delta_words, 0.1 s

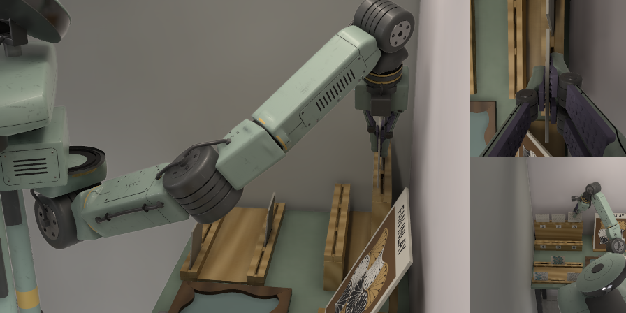R 237 465 1256, 8 91 40, 98 -1 -18, 2. Base. Camera 733, -1 36 93, 100 3 0

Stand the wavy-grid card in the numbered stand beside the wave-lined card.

R right 1 up 1 tipaway 0 close 2 B500500500
